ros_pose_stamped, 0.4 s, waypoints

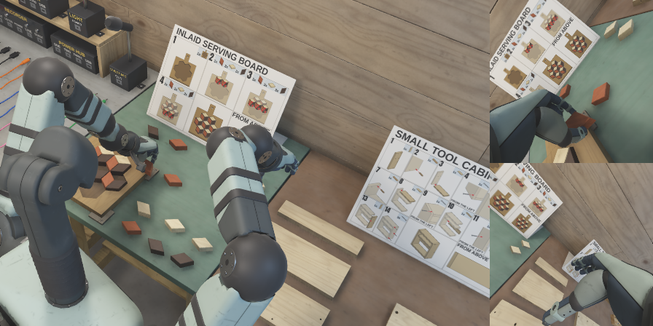R 504 -62 335, 0 0 -100, 100 0 0, 81, tips 13 -10 103, 18 89 104, 3 90 105, -11 90 102. L 490 326 66, 1 -1 -100, -99 -15 -1, 15, tips 13 -20 104, 13 -58 105, 6 -38 53, -9 -36 47. Base. Camera -114 -440 1145, 55 40 -73, 67 -73 10
right_pose: {position: {x: 0.5038, y: -0.0620, z: 0.3347}, orientation: {x: -0.707, y: -0.707, z: 0.001, w: 0.000}}
right_gripper: {position: 0.0806}
right_thumb: {thumb_x: 0.0125, thumb_y: -0.0103, thumb_z: 0.1033}
right_index: {index_x: 0.0178, index_y: 0.0890, index_z: 0.1043}
right_middle: {middle_x: 0.0033, middle_y: 0.0896, middle_z: 0.1053}
right_ring: {ring_x: -0.0106, ring_y: 0.0899, ring_z: 0.1022}
left_pose: {position: {x: 0.4898, y: 0.3264, z: 0.0661}, orientation: {x: 0.757, y: -0.654, z: 0.006, w: 0.000}}
left_gripper: {position: 0.0151}
left_thumb: {thumb_x: 0.0127, thumb_y: -0.0202, thumb_z: 0.1041}
left_index: {index_x: 0.0132, index_y: -0.0581, index_z: 0.1049}
left_middle: {middle_x: 0.0057, middle_y: -0.0376, middle_z: 0.0529}
left_ring: {ring_x: -0.0088, ring_y: -0.0360, ring_z: 0.0473}
base: {forward: 0.0000, left: 0.0000, turn_left: 0.000}

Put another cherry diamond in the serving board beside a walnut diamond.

right_pose: {position: {x: 0.5038, y: -0.0614, z: 0.3347}, orientation: {x: -0.707, y: -0.707, z: 0.001, w: 0.000}}
left_pose: {position: {x: 0.4213, y: 0.3994, z: 0.0663}, orientation: {x: 0.651, y: -0.759, z: 0.005, w: -0.001}}
left_gripper: {position: 0.0005}
left_thumb: {thumb_x: 0.0138, thumb_y: -0.0341, thumb_z: 0.1005}
left_index: {index_x: 0.0148, index_y: -0.0446, index_z: 0.1011}
left_middle: {middle_x: 0.0057, middle_y: -0.0376, middle_z: 0.0528}
left_ring: {ring_x: -0.0087, ring_y: -0.0360, ring_z: 0.0472}
